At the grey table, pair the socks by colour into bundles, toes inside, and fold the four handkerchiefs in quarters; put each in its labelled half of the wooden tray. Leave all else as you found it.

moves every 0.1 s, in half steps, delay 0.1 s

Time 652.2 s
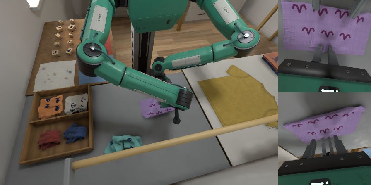C558 R543663334490591541403500476050e463583335 L539679350510591459403500476017e617589370

L501500503500500500494
hold
hold
hold
L500500500500500500496
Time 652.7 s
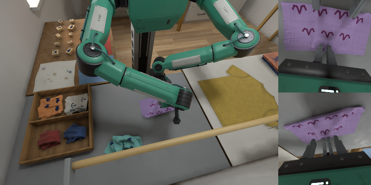C558 R543663334490591541403500476050e463583335 L539679350510591459403500476011e617589370

hold
hold
hold
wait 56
L502490501
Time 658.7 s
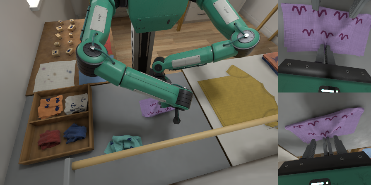C558 R543663334490591541403500476050e463583335 L539679350510591459403500476006e616589370

L502480501
L502476501500500500495
L499476502
L499476502
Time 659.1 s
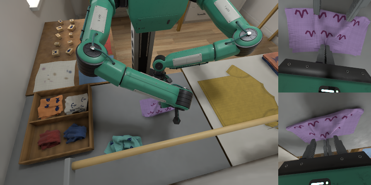C558 R543663334490591541403500476050e463583335 L539675350510591459403500476002e617587370

L502478501
L502486501
hold
hold
